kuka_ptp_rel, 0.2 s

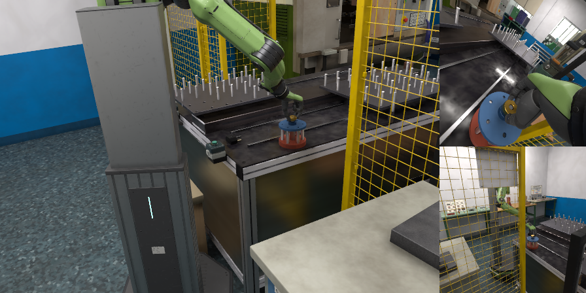R joints -27 48 86 -45 86, 305 -553 129, 4 -7 -100, 54 -84 8, 27, tips 14 26 124, 24 68 125, 6 67 124, -10 41 60. Torso joints 943. Base. Camera -1259 -327 747, 90 6 -43, 3 -100 -7

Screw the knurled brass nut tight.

PTP_REL {A1 9.30, A2 -5.01, A3 -2.52, A4 -20.03, A5 10.58}
GRIP(12.5)
SET_thumb({thumb_x -1.9, thumb_y -14.1, thumb_z 7.3})
SET_index({index_x 0.8, index_y 7.5, index_z 2.3})
SET_middle({middle_x -0.1, middle_y 6.9, middle_z 3.0})
SET_ring({ring_x 0.0, ring_y 0.5, ring_z -1.6})
